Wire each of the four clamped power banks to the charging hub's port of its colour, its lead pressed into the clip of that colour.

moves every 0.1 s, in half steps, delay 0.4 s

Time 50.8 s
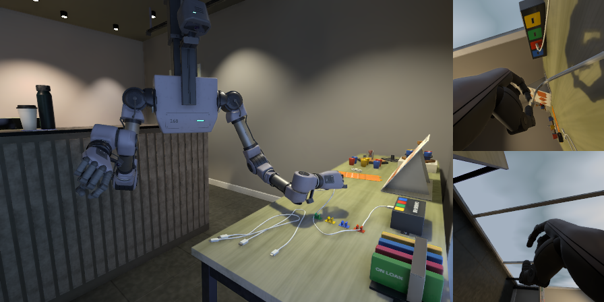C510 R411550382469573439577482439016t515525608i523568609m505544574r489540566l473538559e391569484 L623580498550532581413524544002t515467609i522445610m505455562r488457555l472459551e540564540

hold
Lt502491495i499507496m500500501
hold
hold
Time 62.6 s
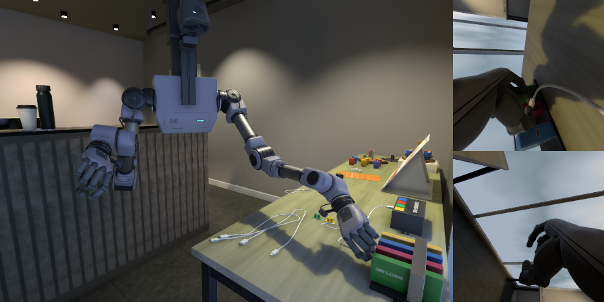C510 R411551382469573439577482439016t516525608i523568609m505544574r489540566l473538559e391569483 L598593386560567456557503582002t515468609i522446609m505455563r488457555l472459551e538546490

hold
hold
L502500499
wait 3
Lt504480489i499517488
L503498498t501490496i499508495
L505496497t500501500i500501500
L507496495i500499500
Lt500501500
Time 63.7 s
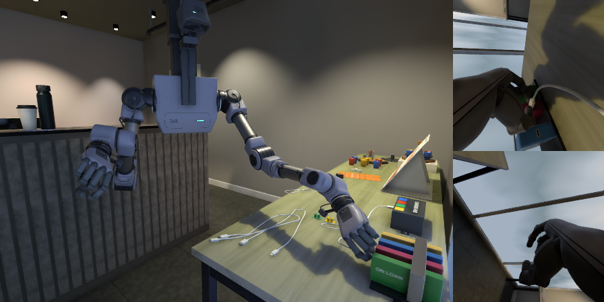C510 R411551382469573439577482439016t516525608i523568609m505544574r489540566l473538559e391569483 L598593386560567456557503582002t515468609i522446609m505455563r488457555l472459551e538547490

Lt500501500i500498500
Lt499503500i500497500
Lt499506500i501493500m500500502r500501502l500501501
Lm500501505r500501505l500501504
Lm500502507r500501505l500501504
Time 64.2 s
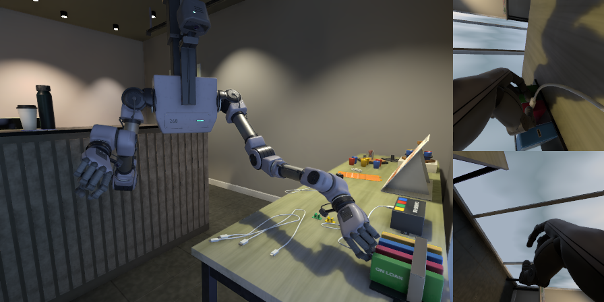C510 R411551381469573439577482439016t516525608i523568609m505544574r489540566l473538559e391569483 L598592385560567456558503582003t515468608i522445609m505455563r488457555l472459551e539546490

Lt500503501m500501508r500501505l500501505
Lt500502501m500500506r500501505l500501504
L500502503t500501501r500501505l500501504
Lt500500501m500500502r500501504l500501503
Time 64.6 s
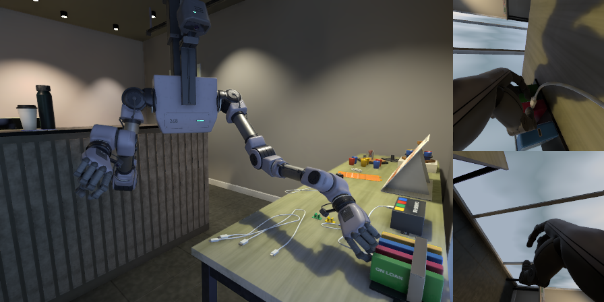C510 R411551381469573439577482439016t516525608i523568609m505544574r489540566l473538559e391569483 L599592385560567456558503582010t515472608i522439609m505455565r488458557l472460552e539546490

L498502501t500499500
L497502502t500497500
L495502503498500501500t500496499
L491502509498500504500
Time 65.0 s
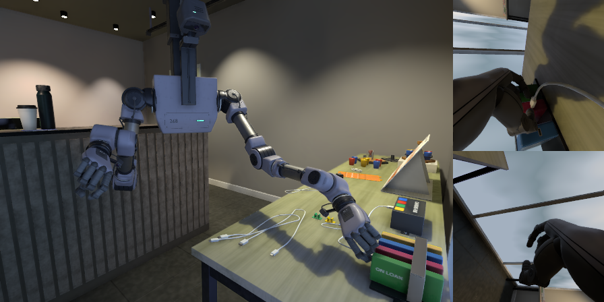C510 R411551381469573439577482439016t515525608i523568609m505544574r489540566l473538559e391569483 L599592385560567456557503582012t515474608i522438609m505456573r489459564l473461558e539546490

L487500516495500506500t500498500
L484502519494498509500
L482502520494498509500
L484500516495498506500
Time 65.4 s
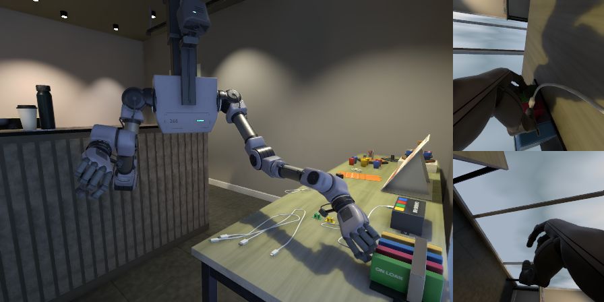C510 R411551381469573439577482439016t516525608i523568609m505544574r489540566l473538559e391569483 L598593386560567455558503582010t515472609i522438609m505457574r489460566l473462560e538547491

L488500514496498505500
L493500507
hold
hold
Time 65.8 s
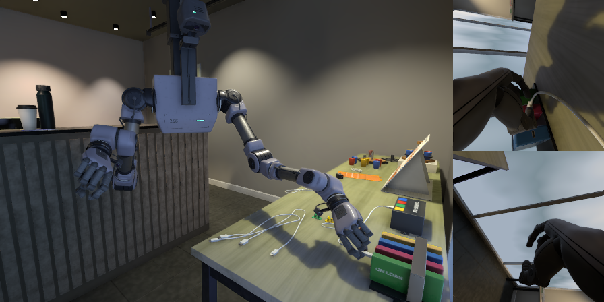C510 R411551381469573439577482439016t516525608i523568609m505544574r489540566l473538559e391569483 L595593389556568454556509582008t515470609i522438609m505457574r489460566l473462560e537552496

Lt500498500i500502500
L500502500t500496500i500505500
L499502498t500496500
Lt500496500i500505500
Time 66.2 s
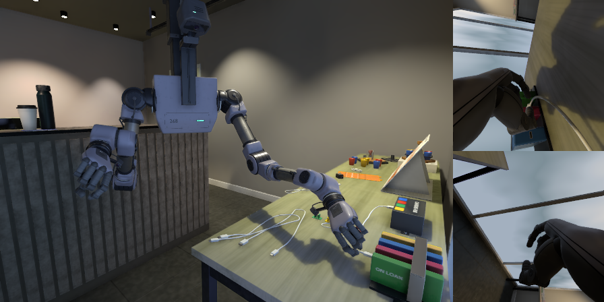C510 R411551381469573439577482439016t516525608i523568609m505544574r489540566l473538559e391569483 L593593391555569453555512582008t515470609i522438609m505457574r489460566l473462560e536554499

Lt500497500i500505500
Lt500497499i500505500
Lt500497500i500505500
Lt500496500i500504500
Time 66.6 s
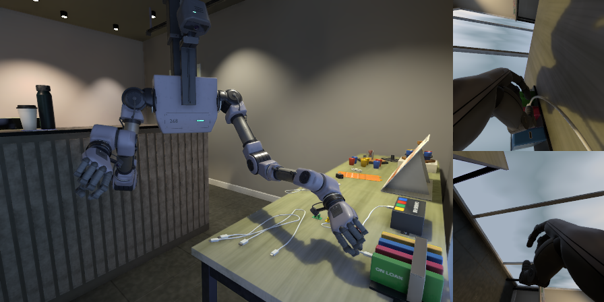C510 R411551381469573439577482439016t516525608i523568609m505544574r489540566l473538559e391569483 L593593391555569453555512582003t515467609i522442609m505457574r489460566l473462560e536554499

Lt500496500i500504500
L503500498t500496500i500505499
L505500497t500495499
L508498494t500499499i500502499
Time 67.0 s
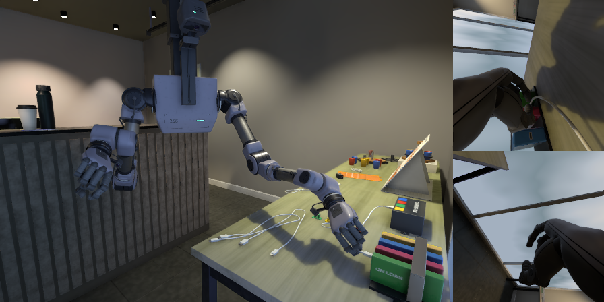C510 R411551381469573439577482439016t515525608i523568609m505544574r489540566l473538559e391569483 L593593391555569453555512582000t516464608i521447610m505457574r489460566l473462560e536554499

L510496493t501491495i499509494m500500499r500500498l500500498
L513494491t503483490i499515488m500500497r500500497
L515494490t504479487i499519485l500500497
L516492488t503479487m500500497r500500497
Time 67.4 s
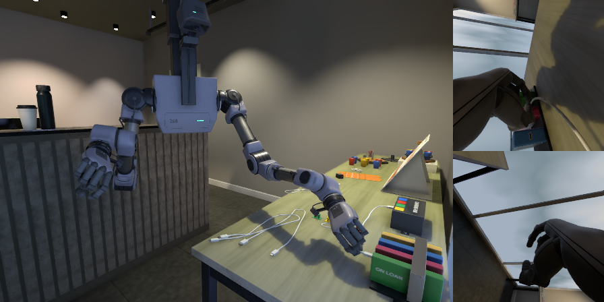C510 R411551382469573439577482439016t516525608i523568609m505544574r489540566l473538559e391569483 L593593391555569453555512582000t516461609i521449610m505457574r489460566l473462560e536553499

L517490486m500500497r500500497l500500498
L518488485m500500497l500500498
L520488483497500500500m500500497r500500497l500500498
Lm500500497l500500498
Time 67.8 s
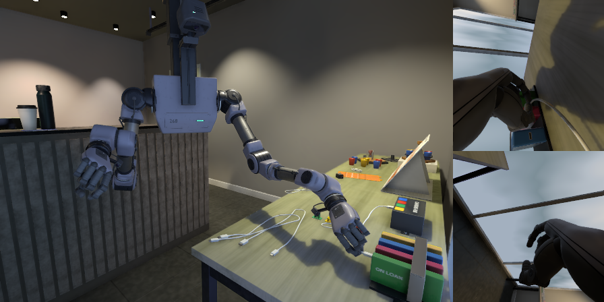C510 R411551382469573440577482439016t516525608i523568609m505544574r489540566l473538559e391569483 L593593390555570453555512582000t516461608i521450609m505457572r489460564l473462558e537552497

Lt503479488m500500497r500499497l500499498
Lm500500497r500499497l500499498
Lm500500497l500499498
Lm500499498r500499498l500499498
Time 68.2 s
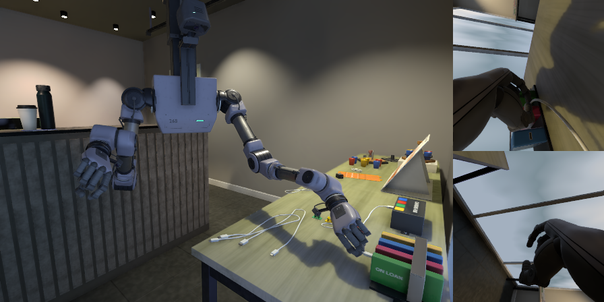C510 R410551382469573440577482439016t516525608i523568609m505544574r489540566l473538559e391569483 L594593390554570453555512582000t516461608i521450609m505457568r489460560l473462555e538551496

L523486484
L523486481m500499499r500498499l500499499
L525484480
L527484479
hold
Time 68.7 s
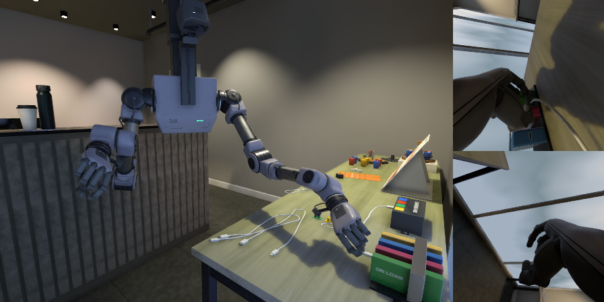C510 R410551382469573440577482439016t516525608i523568609m505544574r489540566l473538559e391569483 L594593390554570453555513582000t516461608i521450609m505456564r488459556l472461552e538551496

L509492491499500498500t503479489
L510492493
hold
hold
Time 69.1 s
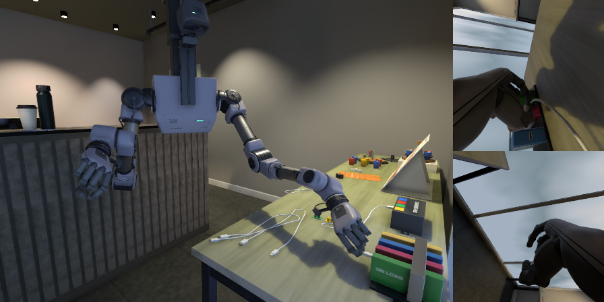C510 R410551382469573440577482439016t516525608i523568609m505544574r489540566l473538559e391569483 L594593390553570453555513582000t516462607i521450608m505455563r488457555l472460551e538550495

hold
hold
hold
L515492490498500497500
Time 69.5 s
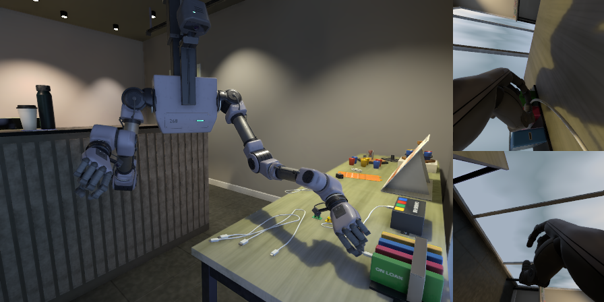C510 R411551382469573440577482439016t516525608i523568609m505544574r489540566l473538559e391569483 L594593390554570453555513582000t516462608i521450609m505455563r488457555l472460551e538552497

L518490487
L518490485
L520488483
hold
L521488485
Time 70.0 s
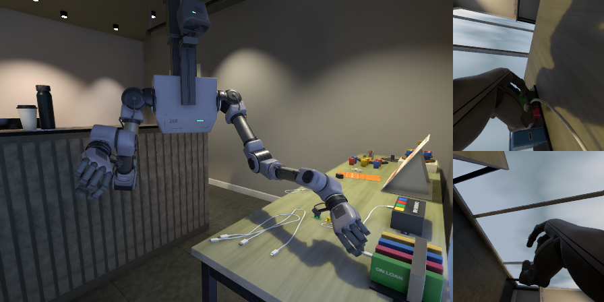C510 R411551382469573440577482439016t516525608i523568609m505544574r489540566l473538559e391569483 L594593390554570453556513582000t516462608i521450609m505455563r488457555l472460551e538552497

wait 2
L522486482
L523486481
L525484480
L527484479
hold
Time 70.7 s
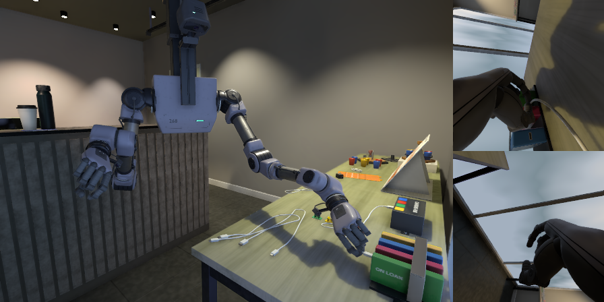C510 R410551382469573440577482439016t516525608i523568609m505544574r489540566l473538559e391569483 L594593390554570453555513582000t516462607i521450609m505455563r488457555l472460551e538551496

hold
L521488485
L516492488
L510496493
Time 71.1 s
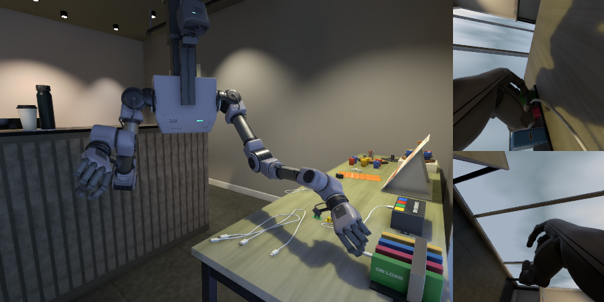C510 R410551382469573440577482439016t516525608i523568609m505544574r489540566l473538559e391569483 L594593390553570453555512582000t516462607i521450608m505455563r488457555l472460551e538550495

L505498497
L507498495
L507498495
hold
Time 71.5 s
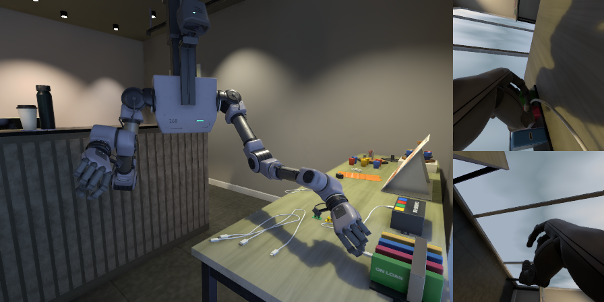C510 R410551382469573440577482439016t516525608i523568609m505544574r489540566l473538559e391569483 L594593390554570453555513582000t516462607i521450609m505455563r488457555l472460551e538551496

hold
hold
L507498495
L505498497
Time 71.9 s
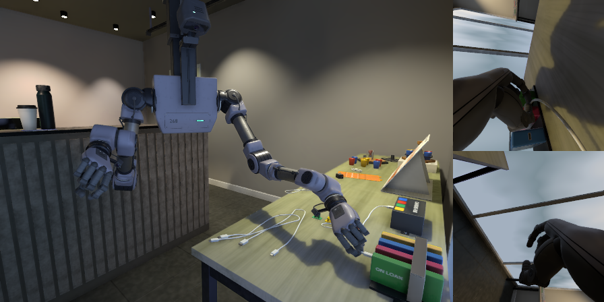C510 R411551382469573440577482439016t516525608i523568609m505544574r489540566l473538559e391569483 L593594390554569453555513582000t516462608i521450609m505455563r488457555l472460551e537553498

L503500498
L501500502
L500500503
L498500501t503479487
hold
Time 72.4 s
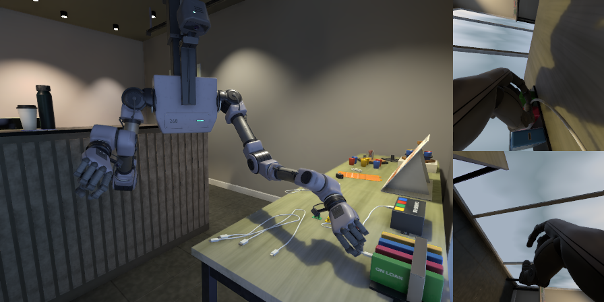C510 R411551382469573439577482439016t516525608i523568609m505544574r489540566l473538559e391569483 L593594390554569453556513582000t516461608i521450609m505455563r488457555l472460551e537553498

Lt503481488i499517486
Lt502486492i499514490m500499499l500499499
Lt501490495i499510494
Li499509494
Lt501494497i500504496m500501503r500501502l500501502
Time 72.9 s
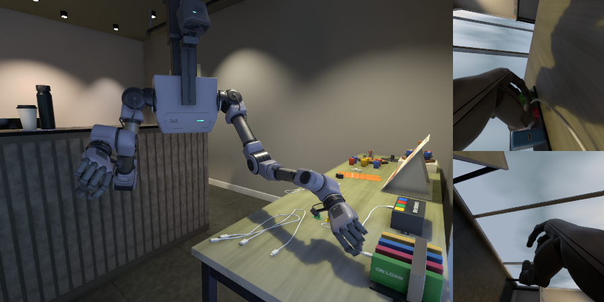C510 R411551381469573439577482439016t516525608i523568609m505544574r489540566l473538559e391569483 L593594391554569453556513582000t516461609i521450610m505455562r488457555l472459550e536554499

Lt500503498i500494498m500501506r500503506l500501504
Lt500509500i501488500m500501508r500502506l501502506
L500500500t500510500i501487500m500500506r500503507l500501505
Lt500508501i501491501m500500506r500501506l500501504
Lt500503500m500501505l500501504
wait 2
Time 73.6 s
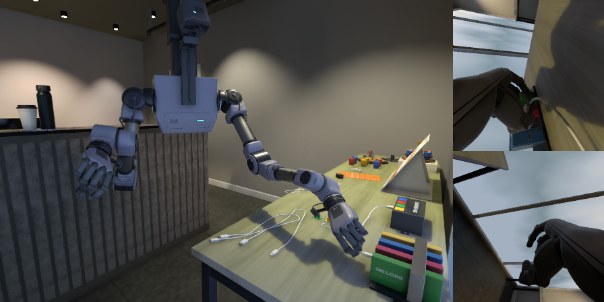C510 R411551381469573439577482439016t516525608i523568609m505544574r489540566l473538559e391569483 L593594391554569453556513582002t516466608i522442609m505456569r489459561l473461555e536554499

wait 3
L500498500
L503498498499500498500
L508500494
L514500488496500498500
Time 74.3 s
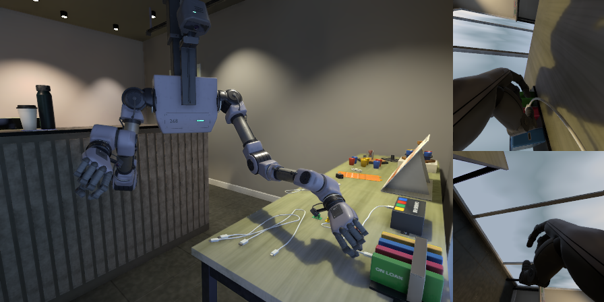C510 R411551381469573439577482439016t516525608i523568609m505544574r489540566l473538559e391569483 L593594391554569453556513582009t516471608i522436609m505457574r489460566l473462560e536554499

L517498486493500497500
L516500488
L511502492497498500500
L505500494
